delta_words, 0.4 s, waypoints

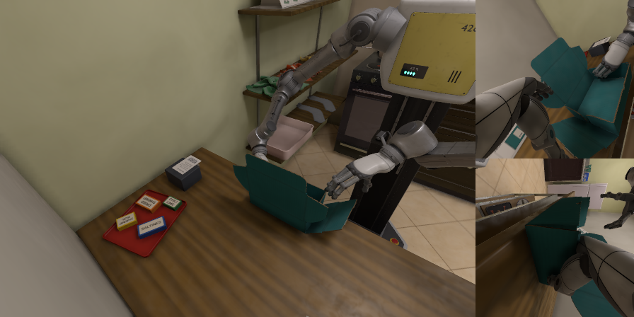R 32 699 645, -52 57 -63, 77 0 -64, 5, tips 17 40 133, 24 61 134, 6 61 134, -11 61 131. L 311 557 496, -25 97 -7, 93 26 27, 104, tips 8 19 128, 25 -121 130, 6 -121 131, -11 -122 127. Base. Camera 1599, -4 63 77, 100 7 0

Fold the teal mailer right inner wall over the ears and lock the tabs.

R right 1 down 19 near 2 cw 1 close 5t500506498i500500500m500498500r500500499 L right 0t500501499i500500500m500500500r500500500 B500500500
